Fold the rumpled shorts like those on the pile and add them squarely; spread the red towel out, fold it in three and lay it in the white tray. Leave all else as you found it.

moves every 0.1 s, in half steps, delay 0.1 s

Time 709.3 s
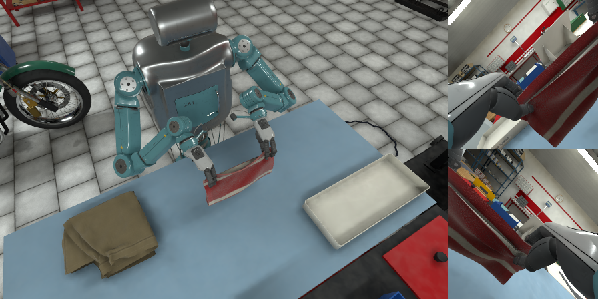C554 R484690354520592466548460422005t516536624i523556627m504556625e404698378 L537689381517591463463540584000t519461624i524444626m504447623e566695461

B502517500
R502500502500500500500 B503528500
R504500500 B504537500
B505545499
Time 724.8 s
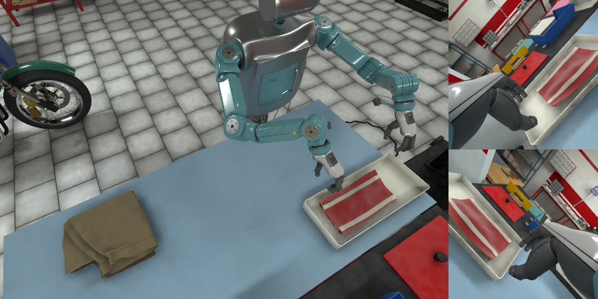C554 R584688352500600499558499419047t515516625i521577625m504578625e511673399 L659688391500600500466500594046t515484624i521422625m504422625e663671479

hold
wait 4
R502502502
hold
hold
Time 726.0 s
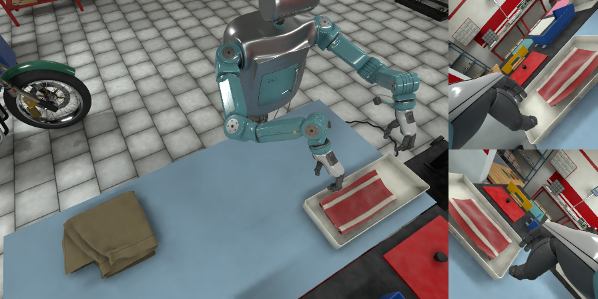C554 R585688352500600500558500419045t515517625i521576625m504577625e512673399 L658688391499600500466500594045t515483624i521423625m504423625e663670478

R535526484498502498500t500511500i500490500m500489500 L492526461t500489500i500511500m500511500
R539532482498502498500t500506499i500495499m500499500 L493532459496498498500t500494498i500504499m500502499
R539538484496504498500t500501500i500498500m500499500 L493536459496496498500t500501500i500501500m500501500
R535540486496504498500t500501499i500498500m500499500 L490542461496496498500t500501500i500501500m500501500
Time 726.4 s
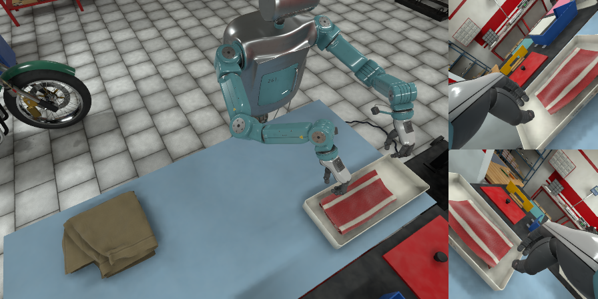C554 R592694349501600499557498418019t515530625i521564625m504565625e518673401 L657694383501600499465501594019t515470624i521436625m504436625e658671474

R531542486496504498500t501510497i500493498m500495499 L492544465496498498500t501491498i500507499m500505499
R527544490t500501500i500499500m500499500 L494546472496498498500t500500501i500501500m500501500
R522546493498504498500t500502500i500498500m500499500 L494546476496496500500t500497500i500501500m500501500
R516546495498504498500t500506498i500496499m500498499e509510509 L493548480t500491497i500505498m500503499
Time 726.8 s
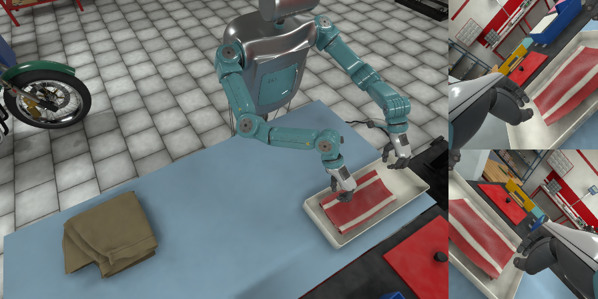C554 R599704346502600497555496416012t516534623i521560624m504563625e524675404 L655704375502600496463504593014t516467624i521439625m504438624e652674470

R514548497t500499500i500501500m500500501 L495548484498498498500t500499500i500500501m500500501
R510548499t499497501i500503501m500500501 L497548488500498498500t500494498i500503499m500502499
R508546499500502500500t499494502 L497546492500498500500t500507502i500496501m500498501
R504538500 L496536494i500498501
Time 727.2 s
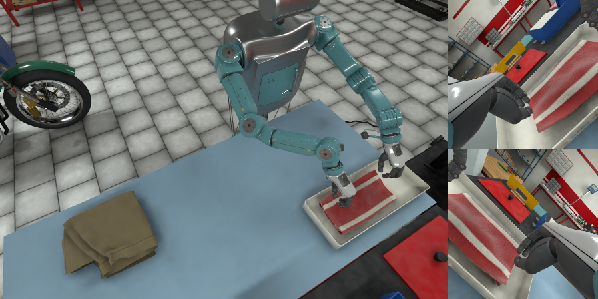C554 R602713345503600496553495416012t516535623i521560625m504563625e526677405 L654713372503600496461505592009t515463623i521440625m504439625e649676469

R502528500 L498528496
R500516500 L500516498500498500500
hold
hold
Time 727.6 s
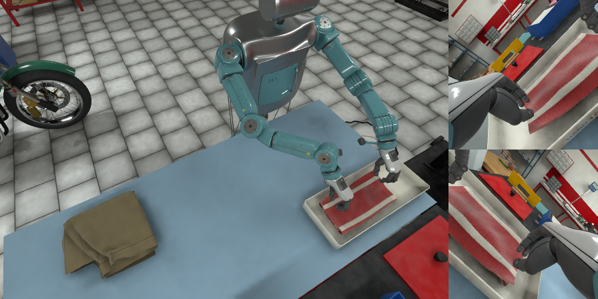C554 R603719345503600496553495415016t515532624i521562626m504563626e527679407 L654719371502600496460505592016t515469624i521438626m504437625e647678468

hold
R500502500 L500502500
R500508500 L500506502
R500512500 L500510502
R500512502 L500512502
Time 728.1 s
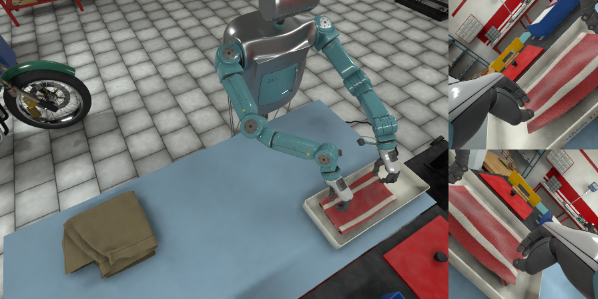C554 R603720345503600496553495415016t515532624i521562626m504563626e527679407 L654720371502600496460505592016t515469624i521438626m504437625e647679468

R500510502498502500500 L500512502498500500500
R500512502 L498512502
R498512500 L500512502
R498512500 L500512502
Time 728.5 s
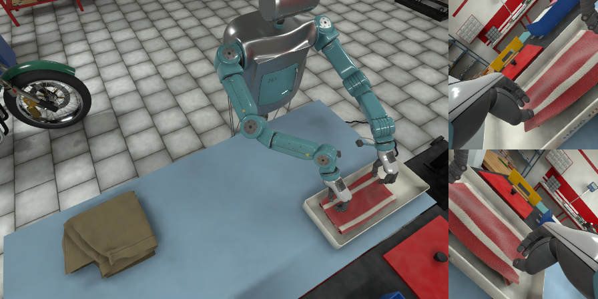C554 R603722345503600495552494415016t515532624i521562626m504563626e527680407 L654723371502600495460506591016t515469624i521438626m504437625e647680469

R500512502 L500512502
R500512502 L498510502
R500512502 L498510502
R498512502 L498510502
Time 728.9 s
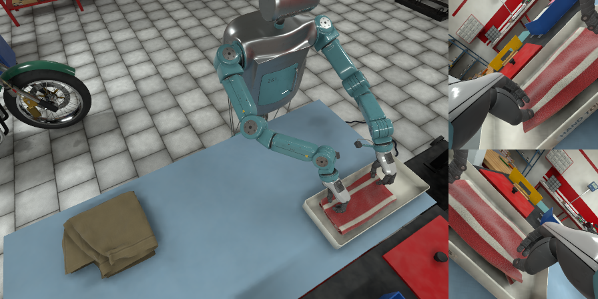C554 R602725346503600495552494415016t515532624i521562626m504563626e527682408 L653725372502600495460506591016t515469624i521438626m504437625e646681470

R500510502 L500512504
R500510502 L500512504
R500512504 L498512504
R498512504 L498512504
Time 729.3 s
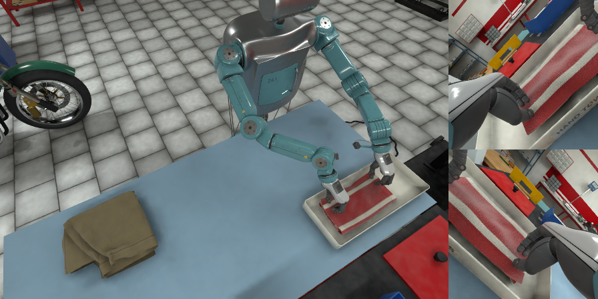C554 R602727346503600495552494415016t515532624i521562626m504563626e527682408 L653727373502600495460506591016t515469624i521438626m504437625e646682470

R498512502 L498512504
R498512502 L498510502
R498512504 L498512504
R498510504 L498512504t499500500
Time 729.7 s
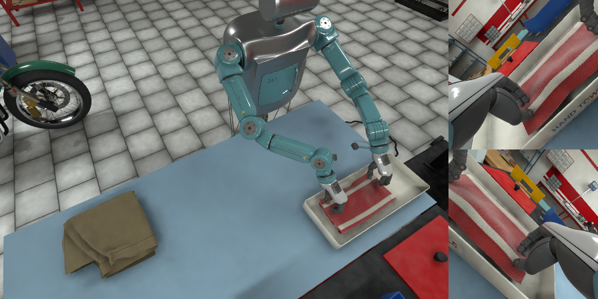C554 R602730347503600495552494415016t515532624i521562626m504563626e526684409 L653730373502600495460506592016t516469624i521438626m504437625e646684471

R498512502 L500512504
L500508502
R500506500 L500506502i500499499
Le506496500
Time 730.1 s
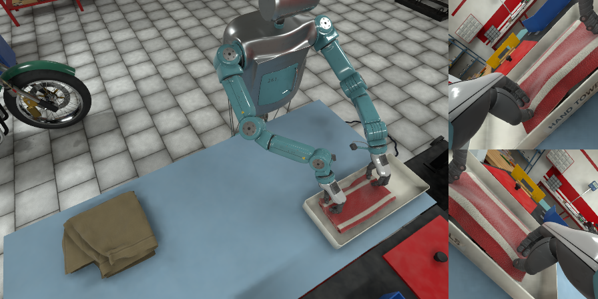C554 R602731347503600495552494415016t515531624i521562626m504562625e526685409 L652731374502600495460506592016t515468624i521438626m504437625e646685472

hold
Lt500501501m500501500
Lt500499500
Rt501500501 Lt501495499i500502500m500502500
Ri500500499m500500499 Lt501494498i500503499m500502499
Lt500495499i500503500
Lt500497499i500501500
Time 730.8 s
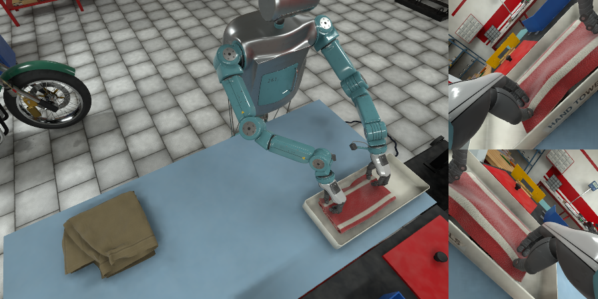C554 R602731347503600495552494415016t515531625i521562625m504562624e526685409 L652731374503600495460506592012t515465624i521438625m504438625e647684472

Ri500501500 Lt500499500m500501500
R500504500m500500501
R500494500t501500499 L502492498t500501500
R500480500i500501501 L502478498i500499500
R500470498 L502468498
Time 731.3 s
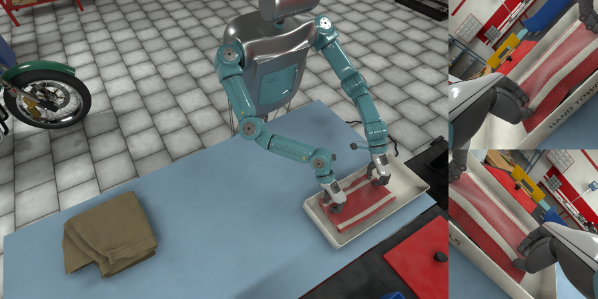C554 R602729347503600495552494415016t516531624i521563625m504562625e525684409 L653729374502600495460506591013t515466624i521438625m504439625e647683472

R500466498i500499500 L500464500
R500466498502500500500i500499500 L500464500t500502501m500499501
R500466498t499500500 L500468498
R500478500 L500478498502500502500m500499500
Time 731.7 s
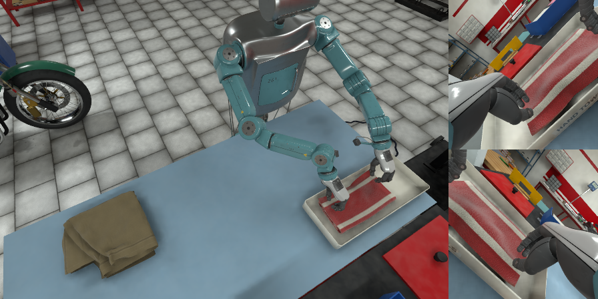C554 R602723347503600496552495415016t516531624i521562625m504562625e525683408 L653723374502600495460506592014t515467624i521437625m504439625e648682471

Lt500501500
hold
hold
R498488500t500494500i500506500m500506500 L502488502t500506500i500495500m500494500
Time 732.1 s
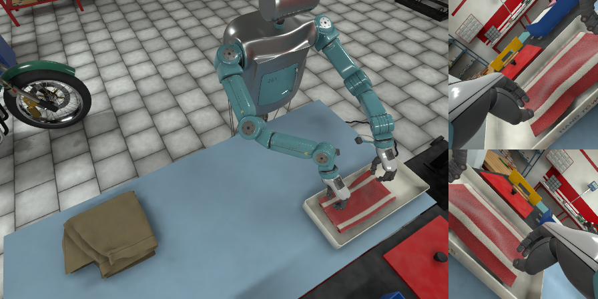C554 R601721347503600496552495415016t515531624i521562626m504562625e525682407 L653721374501600496460505592016t515469624i521437625m504438625e649680471

R496474500500498500500t500488500i500511500m500512500 L502474504500502500500t500511500i500489500m500488500
R494460502t500484500i500516500m500514500 L504460506t500516500i500484500m500486500
R490452503502496502500m500512500 L503454510502504500500m500488500
R486444503502496502500 L505446514
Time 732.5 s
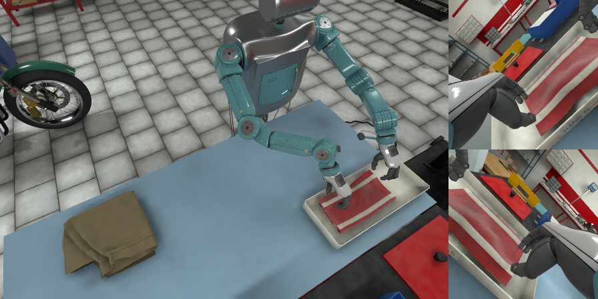C554 R601715347503600496553495415040t515519624i521575626m504574625e524680406 L653715375502600496461505592040t515480624i521425625m504426625e650679471

R482440505502496502500 L509442519502504500500m500496500
R480442507502496502500 L509442523
R475444508502496502500 L508444527504504502500
R471446510504496500500 L508446531
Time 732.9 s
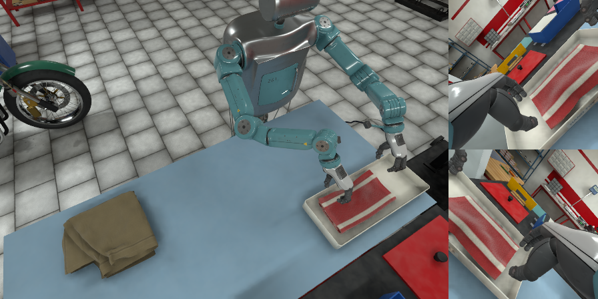C554 R596701349501600497556497417050t515515624i521579626m504579625e520676403 L655701380501600497464503593050t515485624i521421625m504421625e656675473

R467446512 L508448535504502500500
R465452514502498502500 L508452537504502500500
R465460514502498504500 L508458535
R471470512504498502500 L508468529502502502500
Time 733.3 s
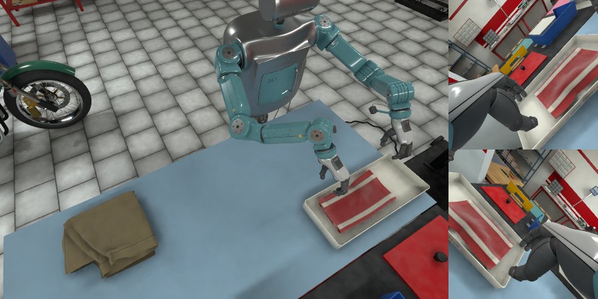C554 R589692351501600499557498418050t515515624i521579626m504579625e516674401 L656692386501600499465501594050t515485624i521421625m504420625e659672475

R477478509 L507478522502502502500
R488488505 L503488512
hold
L500500500
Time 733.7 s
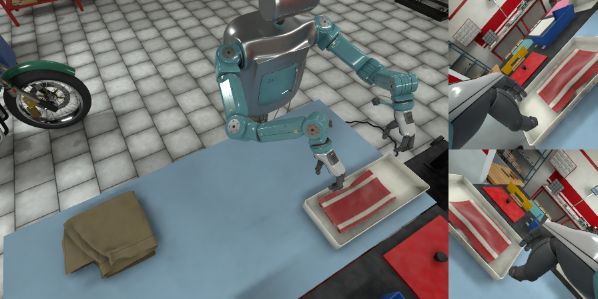C554 R585688353500600500558500418050t515515624i521579626m504579625e513673400 L657688390500600500466500594050t515485624i521421625m504420625e662671478

hold
R500500500500498500500t500498500i500502500m500502500 L498500502t500503500i500498500m500498500
R494500508t500492500i500508500m500508500 L495500510t500508500i500492500m500492500
R485500517t500487500i500513500m500513500 L491502521t500514500i500487500m500487500
R476500529t500483500i500516500m500517500 L486500533t500517500i500483500m500483500e515508523
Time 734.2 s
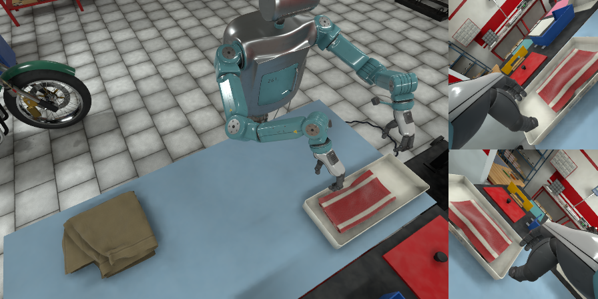C554 R585688353500600500558500419054t515513624i521581626m504581625e512674400 L657688391500600500466500594054t515488624i521418625m504418625e662671478

R470500536t501483500i500517499m500518500e462514502 L481500541t500518499i500482500m500482500e518508529
R463500540498500500500t501485499i500514499m500515500 L479500547498500498500t500515498i500486499m500485500
R461500544 L477502553
R461500546 L475500555t500504499
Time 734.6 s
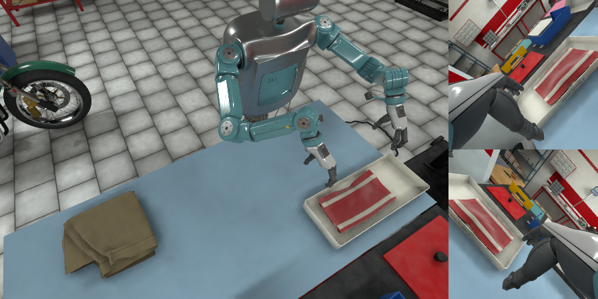C554 R579688361500600499558499419095t515492624i521602625m504602626e505677400 L653688399500600499466501594096t515508624i522396625m504397626e665674484

R461500546500500500500i500501500 L475500555
R459502546 L477500553500502500500
R459500546500500500500 L477500553
R461500548 L475500555
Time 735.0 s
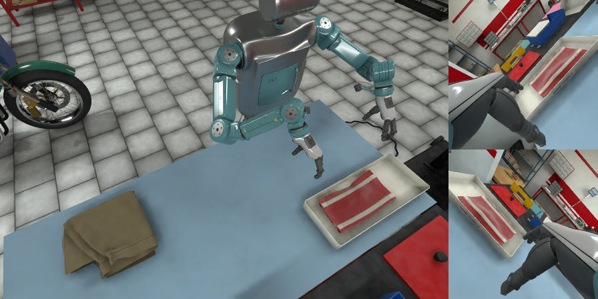C554 R570688370501600498558498419096t516488623i521605624m504606626e496681402 L648688411501600498467502594096t515512623i522395624m504394625e668677491

R461500548500500500500 L475500555500500500500
R461500546e457502507 L475500555
R461500544500500500500e446486503 L477502553500500500500
R463500542e442476500 L479500549e516492529
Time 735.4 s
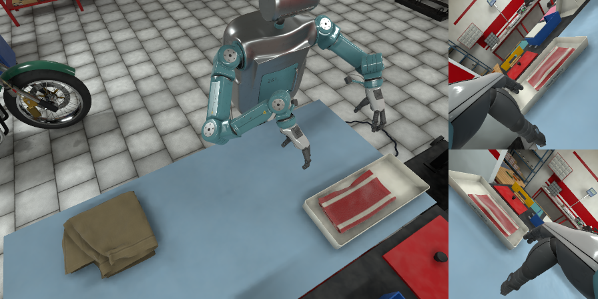C554 R562688380501600497558497419096t516488623i521606624m504606626e488683405 L643688423501600497467503594096t515512623i522395624m504394625e670679497

R468500538e448476503 L479500545500500500500e520480527
R474500530500500500500e464484504 L484500535e515484521
R481500523 L488500525
R489500511 L493500514
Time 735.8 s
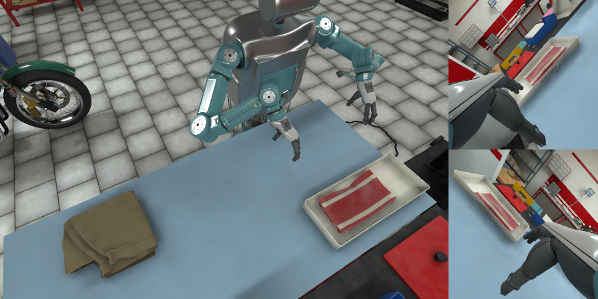C554 R555688388502600497558496419096t516488623i521606624m504606626e477679405 L638688432502600496467504594096t515512623i522395624m504394625e673677503

hold
hold
hold
hold
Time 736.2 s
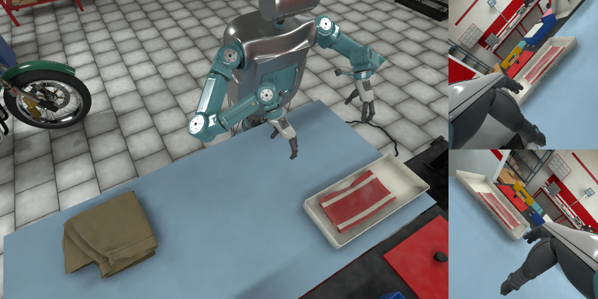C554 R553688390502600497558497419096t516488623i521606624m504606626e476678406 L638688434501600497467503594096t515512623i522395624m504394625e674677504

hold
hold
hold
hold
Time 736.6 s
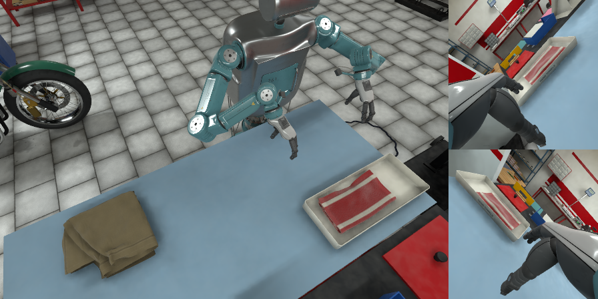C554 R553688390501600497558497419096t516488623i521606624m504606626e476678405 L638688434501600497467503594096t515512623i522395624m504394625e674677504

hold
